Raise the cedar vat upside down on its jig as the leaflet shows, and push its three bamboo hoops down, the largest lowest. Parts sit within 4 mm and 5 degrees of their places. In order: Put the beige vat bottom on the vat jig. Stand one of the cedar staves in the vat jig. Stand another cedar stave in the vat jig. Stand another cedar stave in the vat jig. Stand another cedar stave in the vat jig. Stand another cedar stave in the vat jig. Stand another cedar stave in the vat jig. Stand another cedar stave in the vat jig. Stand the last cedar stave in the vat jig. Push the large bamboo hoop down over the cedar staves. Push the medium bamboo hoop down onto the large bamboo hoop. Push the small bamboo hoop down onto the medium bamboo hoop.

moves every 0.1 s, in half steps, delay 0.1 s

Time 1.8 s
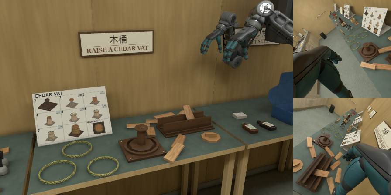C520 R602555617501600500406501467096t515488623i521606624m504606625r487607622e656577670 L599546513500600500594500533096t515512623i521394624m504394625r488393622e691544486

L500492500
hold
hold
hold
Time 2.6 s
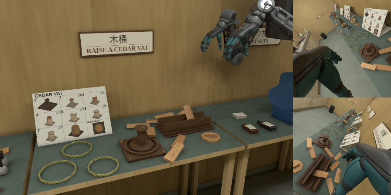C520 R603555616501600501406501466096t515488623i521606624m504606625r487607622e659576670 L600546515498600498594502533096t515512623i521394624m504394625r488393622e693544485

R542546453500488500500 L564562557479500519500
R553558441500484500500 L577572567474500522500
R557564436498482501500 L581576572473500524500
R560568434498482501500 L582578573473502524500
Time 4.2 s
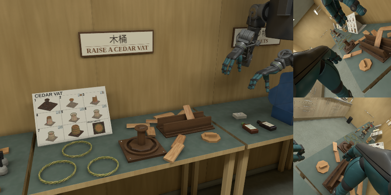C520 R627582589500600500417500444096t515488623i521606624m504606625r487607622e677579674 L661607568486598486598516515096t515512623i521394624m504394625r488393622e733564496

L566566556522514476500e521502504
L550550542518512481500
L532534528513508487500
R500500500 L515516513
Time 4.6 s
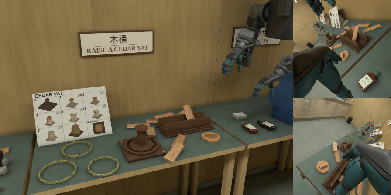C520 R627582589500600500417500444096t515488623i521606624m504606625r487607622e677580674 L672617577498600498600502508096t515512623i521394624m504394625r488393622e736564496

hold
hold
L499500498
hold
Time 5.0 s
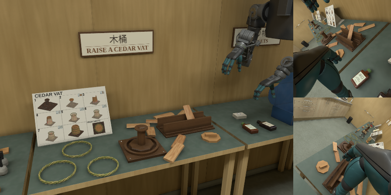C520 R627583589500600500417500444096t515488623i521606624m504606625r487607622e677580674 L673619578500600500600500508096t515512623i521394624m504394625r488393622e737565497

B501500499
B505500497
B511500493
B517500488
B523500483
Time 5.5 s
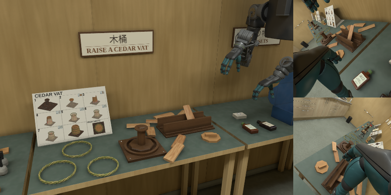C520 R622583589500600500416500446096t515488623i521606624m504606625r487607622e675580674 L668619578500600500600500505096t515512623i521394624m504394625r488393622e731565495

B528500480
B534501476
B540502472
B546503469
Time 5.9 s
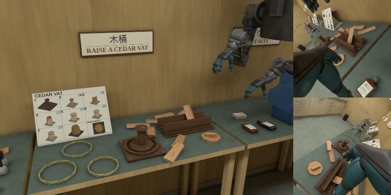C520 R610583591500600500413500451096t515488623i521606624m504606625r487607622e667580672 L655619576500600500600500499096t515512623i521394624m504394625r488393622e712565490

B551504466
B555506462
B559508459
B563510457
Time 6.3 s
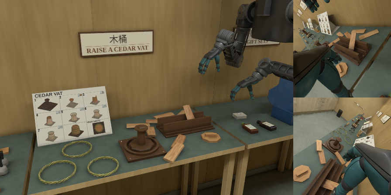C520 R589583593500600500408500460096t515488623i521606624m504606625r487607622e654580668 L632619574500600500599500489096t515512623i521394624m504394625r488393622e680565482

B567512455
B570515453
B572518451
B573521450
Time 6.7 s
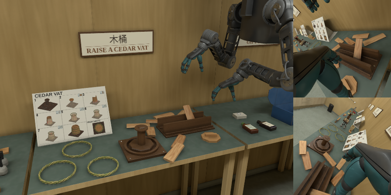C520 R559583596500600500403500474096t515488623i521606624m504606625r487607622e637580661 L599619571500600500597500475096t515512623i521394624m504394625r488393622e638565474

B574525449
B574528449
B574530448
B573532448
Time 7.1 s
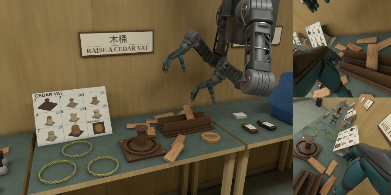C520 R532582598500600500401500488096t515488623i521606624m504606625r487607622e618580652 L568619567500600500592500461096t515512623i521394624m504394625r488393622e593565466

B571535449
B568537450
B564538451
B560538452
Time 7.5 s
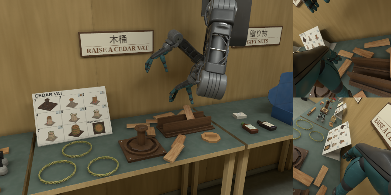C520 R507582600500600500400500502096t515488623i521606624m504606625r487607622e600580642 L538619564500600500586500448096t515512623i521394624m504394625r488393622e548565461

B557539454
B553539456
B548538459
B543536462
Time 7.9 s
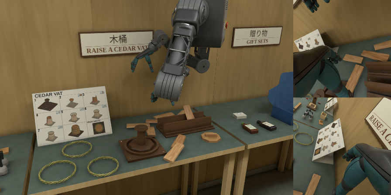C520 R488582601500600500401500514096t515488623i521606624m504606625r487607622e584580632 L515619562500600500579500438096t515512623i521394624m504394625r488393622e510565459

B538534464
B534532467
B529529471
B525526475
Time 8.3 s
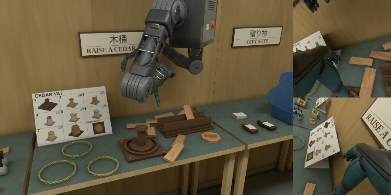C520 R475582601500600500403500523096t515488623i521606624m504606625r487607622e573580623 L498619560500600500573500432096t515512623i521394624m504394625r488393622e484565458

B521522479
B517518483
B512514487
B508509491
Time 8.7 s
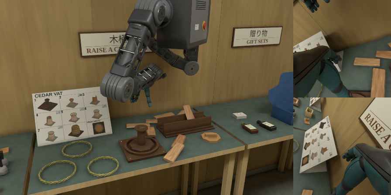C520 R469582602500600500404500527096t515488623i521606624m504606625r487607622e567580619 L490619560500600500570500428096t515512623i521394624m504394625r488393622e469565458

B504505495
hold
hold
hold
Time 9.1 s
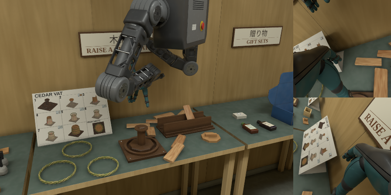C520 R468583602500600500404500528096t515488623i521606624m504606625r487607622e566580618 L489619560500600500569500428096t515512623i521394624m504394625r488393622e467565459

hold
hold
hold
Li501500500r500511501
Li502500500m501500500r500542494
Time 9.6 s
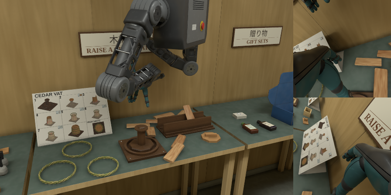C520 R468583602500600500404500528096t515488623i521606624m504606625r487607622e566580618 L489619560500600500569500428096t515512623i521394624m504394625r488394622e467565459

Li502500500m502500500r502563467
Lr503549448
Lr502522457
Lr501503478
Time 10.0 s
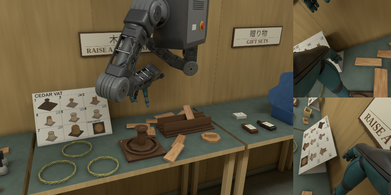C520 R468583602500600500404500528096t515488623i521606624m504606625r487607622e566580618 L489619560500600500569500428096t515512623i523394624m506394625r490460580e467565459

Lr500500492
hold
hold
Ri501500500r500489501
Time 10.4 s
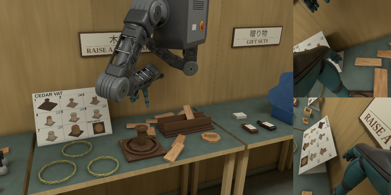C520 R468583602500600500404500528096t515488623i521606624m504606625r487607622e566580618 L489619560500600500569500428096t515512623i523394624m506394625r490460566e467565459

Ri502500500m501500500r500458494
Ri502500500m502500500r502437467
Rm502500500r503451448
Rr502480458
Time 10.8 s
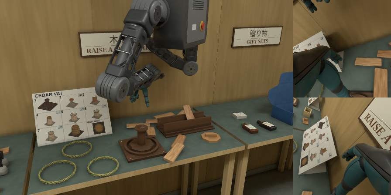C520 R468583602500600500404500528096t515488623i523606624m506606625r490540580e566580618 L489619560500600500569500428096t515512623i523394624m506394625r490460566e467565459

Rr501497480
Rr500499493
Rt500501500i500499500m500499500r500500495 Lt500499500i501501500m500501500
Rt500512501i500485501m500488500 L510504500500502500500t500488501i500515501m500512500
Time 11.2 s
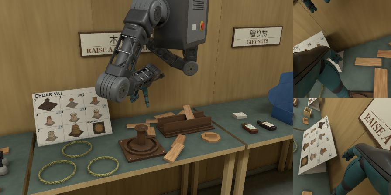C520 R468583602500600500404500528096t515489623i523604625m506605625r490540567e566580618 L489619560500600500569500428096t515511623i524396625m506395625r490460566e467565459

L526508500500506500500i500515501
Rt500514501i501487500m500488500 L554516499500512500500t500486501i500513500m500512500
Rt500504500i501496500m500495500 L584526498500518500500t500489500i500512500m500512500
Rt500505500i500497500m500495500 L608534495500522500500t500488500i500512500m500512500e539524515
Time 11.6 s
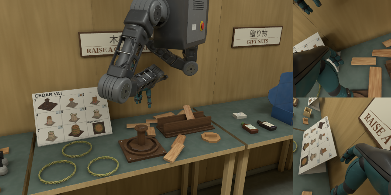C520 R468582602500600500404500528072t515503625i524588625m506592625r490540566e566580618 L499622559500600500564500423069t515496625i523414625m506410625r490460566e471567459

Rm500499500 L619536497500526500500t500488500i500512500m500512500e541526521
Rt500509500i500496500m500497500r500500499 L622538497500526500500t500488500i500505500m500512500e543524523
Rt500501500i500499500m500499500r501500500 L623538496500526500500t500491500i500505500m500505500e547524525
Rt500508500i500497500m500495500r500500499 L623538496500526500500t500498500i500504500m500505500e551524527
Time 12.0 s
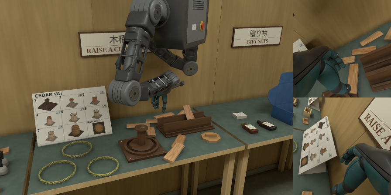C520 R468582602500600500404500528063t515509624i524586625m506589625r490540565e566579618 L523629559499600500549501413042t515481625i523424625m506424625r490460566e480572464

Rt500498500i500502500m500498500r500500501 L623538496499528498500t500497500m500503500e550524529
L623540496500528497500t500497499m500503499e553522533
Ri500502500 L622540497502528499500t501488498i500505499m500506498r500499498e554518534
Rt500498500 L623540496500526500500t500497500i500502500m500502500r500499500e556516537
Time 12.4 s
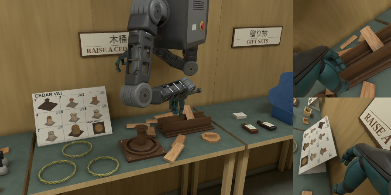C520 R468583602500600500404500528064t515507624i524587625m506587625r490540566e566580618 L548638558500600500531500405033t515476624i523429625m506428624r490460566e491576470

L622540497500526500500t500503501i500499500m501499501e560514542
L622542497499526498500r500500501e561512544
L620544496499526498500e564510544
L616544497500526497500e565506546
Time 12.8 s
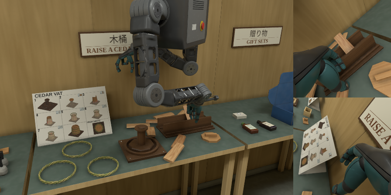C520 R468583602500600500404500528065t515507624i524587625m506587625r490540566e566580618 L576647557499600500512500401036t515479625i523428625m507428625r490459566e504579479

L609546497502526499500e563500545
L587540498500522500500e553496540
L562530498499514498500e540496529
L533518497499508498500
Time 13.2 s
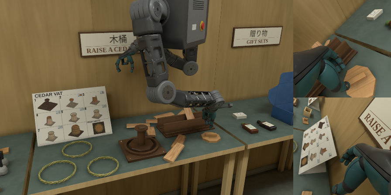C520 R468582602500600500404500528065t515507624i524587625m506587625r490540566e566580618 L592654557500600500499500400036t515479625i523428625m507428625r490459566e515579487

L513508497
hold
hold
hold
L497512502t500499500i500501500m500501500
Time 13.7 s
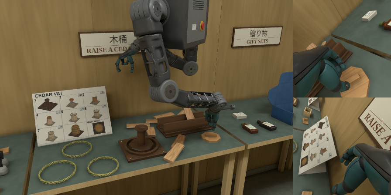C520 R468583602500600500404500528065t515507624i524587625m506587625r490540566e566579618 L593655556500600500497500400036t515479625i523428625m507428625r490459566e516578488

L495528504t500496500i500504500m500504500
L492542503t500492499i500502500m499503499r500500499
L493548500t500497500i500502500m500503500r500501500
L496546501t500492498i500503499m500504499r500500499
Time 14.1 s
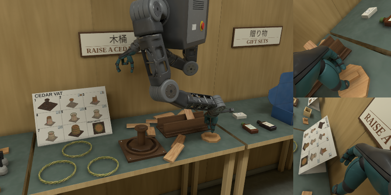C520 R468583602500600500404500528065t515507624i524587625m506587625r490540566e566579618 L592662557500600500498500400027t515473624i523431625m506431625r490460566e517578490

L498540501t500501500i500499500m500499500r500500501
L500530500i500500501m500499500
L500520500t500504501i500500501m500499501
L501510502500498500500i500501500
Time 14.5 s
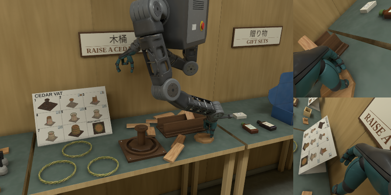C520 R468582602500600500404500528065t515507624i524587625m506587625r490540566e566579618 L592668557500600500498500400028t515474624i523431626m506431625r490460566e519578493

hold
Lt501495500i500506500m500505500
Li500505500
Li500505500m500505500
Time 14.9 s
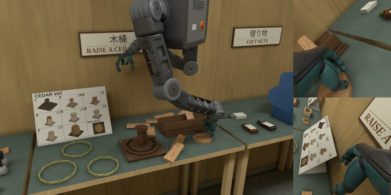C520 R468583602500600500404500528065t515507624i524587625m506587625r490540566e566579618 L592668557500600500498500400023t513474624i523436626m506436625r490460567e520578493

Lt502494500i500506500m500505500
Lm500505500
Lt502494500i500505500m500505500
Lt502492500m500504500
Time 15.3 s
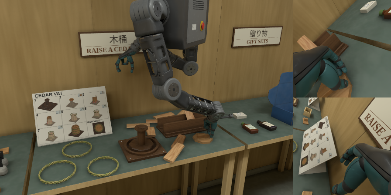C520 R468583602500600500404500528065t515507624i524587625m506587625r490540566e566579618 L592668557500600499498499400016t513472625i524442626m506441625r490460567e520578493

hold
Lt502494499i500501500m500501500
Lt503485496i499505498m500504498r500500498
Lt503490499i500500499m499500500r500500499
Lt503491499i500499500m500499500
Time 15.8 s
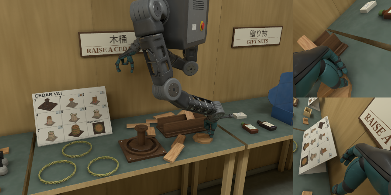C520 R468583602500600500404500528065t515507624i524587625m506587625r490540566e566580618 L592668557500600499498499400005t513466624i523446625m506446624r490460565e520578493

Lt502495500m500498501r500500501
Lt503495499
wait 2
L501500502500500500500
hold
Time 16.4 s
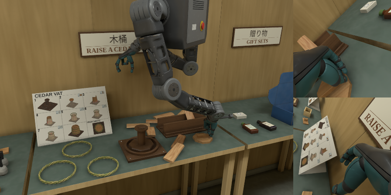C520 R468583602500600500404500528065t515507624i524587625m506587625r490540566e566580618 L592668557500600499498499400003t515462624i523444625m506444625r490460566e520578493

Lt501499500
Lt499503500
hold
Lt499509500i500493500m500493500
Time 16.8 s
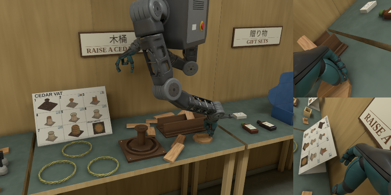C520 R468582602500600500404500528065t515507624i524587625m506587625r490540566e566580618 L592668557500600499498499400003t516461624i523444625m506444625r490460566e520578493

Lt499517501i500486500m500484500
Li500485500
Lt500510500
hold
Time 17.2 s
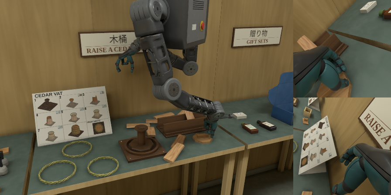C520 R468582602500600500404500528065t515507624i524587625m506587625r490540566e566580618 L592668557500600499498499400034t515477625i523429625m506428625r490460566e520578493

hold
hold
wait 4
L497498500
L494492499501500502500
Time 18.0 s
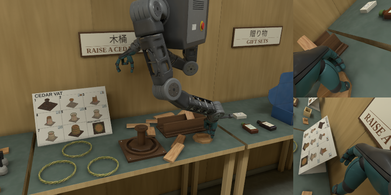C520 R468583602500600500404500528065t515507624i524587625m506587625r490540566e566579618 L592668557500600499498499400036t515479624i523427625m506428625r490460566e520578493

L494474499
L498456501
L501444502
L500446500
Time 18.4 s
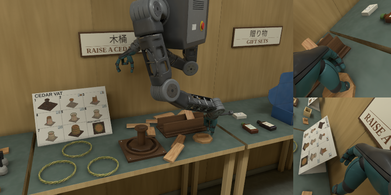C520 R468582602500600500404500528065t515507624i524587625m506587625r490540566e566579618 L591659557500600500498500400036t515479624i523427625m506428625r490460566e517578489

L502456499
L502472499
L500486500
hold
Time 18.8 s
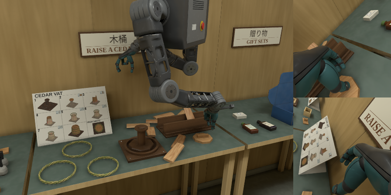C520 R468583602500600500404500528065t515507624i524587625m506587625r490540566e566579618 L592654557500600500498500400036t515479624i523427625m506428625r490460566e516578486

hold
hold
L489498499500496500500
L474494495500490500500e480502490
L455496491500484500500
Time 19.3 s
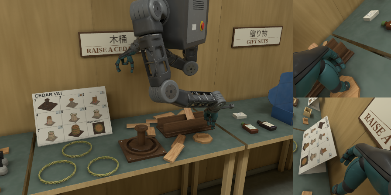C520 R468583602500600500404500528065t515507624i524587625m506587625r490540566e566579618 L590654557500600500500500400036t515479624i523427625m506428625r490460566e515578485

L445498491500480500500
L451504489500482500500
L464506492500486500500
L483506498
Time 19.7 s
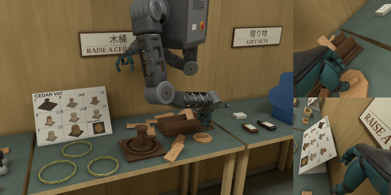C520 R468583602500600500404500528065t515507624i524587625m506587625r490540566e566579618 L580654555500600500513500401036t515479624i523427625m506428625r490460566e510578481

L493502500
hold
hold
hold
L502514499t500499500i500501500m500501500
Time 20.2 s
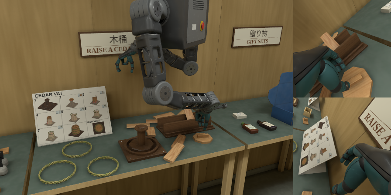C520 R468583602500600500404500528065t515507624i524587625m506587625r490540566e566579618 L579654555500600500514500401036t515479624i523427625m506428625r490460566e510578481

L502530499t500496500i500504500m500504500
L502546499t500493499i500502500m500503499r500500499
L500552500t500497500i500503500m500502500r500501500
L500550500498500501500t500494499i500503499m500504499r500500499
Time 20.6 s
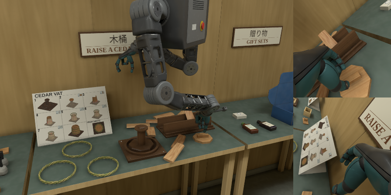C520 R468583602500600500404500528065t515507624i524587625m506587625r490540566e566579618 L579662554500600500514500401028t515473624i523430625m506431625r490460566e512579483

L500540500t500502500i501500500m500499500r500500501
L500530500t500494499i500503500m500503499r500500499
L500522500t500503501i500500501m500499501r500500501e501502514
hold
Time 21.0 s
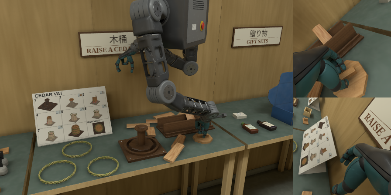C520 R468582602500600500404500528065t515507624i524587625m506587625r490540566e566579618 L579668555499600499514499401023t515471623i524433625m506433624r490460566e514579486

L499506498500500500500
Lt500498500i501504500m500504500
hold
Li500504500m500505500
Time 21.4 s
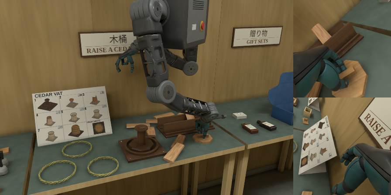C520 R468583602500600500404500528065t515507624i524587625m506587625r490540566e566580618 L579668555500600500514500401020t515471624i524436625m506436625r490460567e513579487

Lt500497500i500505500m500505500
Lm500505500
Lt500501500i500505500m500505500
Lt501496499i499502499m500501499r500500499
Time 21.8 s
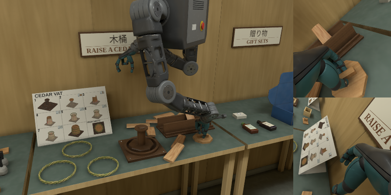C520 R468583602500600500404500528065t515507624i524587625m506587625r490540566e566580618 L579668555500600500514500401015t515471624i524440626m506441625r490460567e513579487

Lt502487497i498506498m500504498r500500497
Lt503478493i498510496m499508496
Lt503478492i498510496m499510495r500500497
Lt502479493i498511496m499511495r500500497
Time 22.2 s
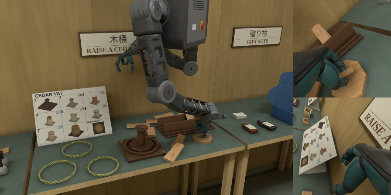C520 R468583602500600500404500528065t515507624i524587625m506587625r490540566e566580618 L579668555500600500514500401011t515468623i523441625m506441625r490460564e513579487

Lr500500497
Lr500500497
Lr500499497
hold
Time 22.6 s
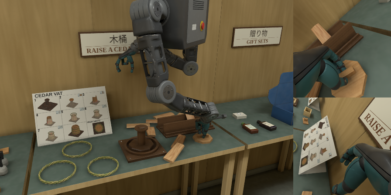C520 R468583602500600500404500528065t515507624i524587625m506587625r490540566e566580618 L580668555500600500514500401011t515467624i523442625m505442625r490459559e513579487

R502502499t500498500i500502500m500502500 Lm500511495r500499497
R508514494500498500500 L496500498
R517532487498496501500 L496492498
R532560476497492502500 L499478498r500499499
